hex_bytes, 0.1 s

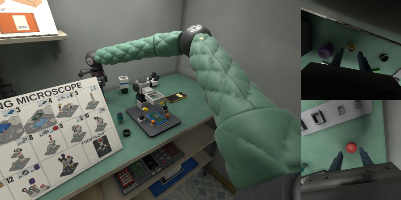R -285 418 746, 1 100 -1, -45 1 89, 50. L -669 405 559, 0 100 0, 77 0 64, 43. Base. Camera 1296, 0 52 85, 100 -1 0

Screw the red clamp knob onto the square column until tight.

7FC80081F8008008008B87FC8027FC8008008009BC800800800
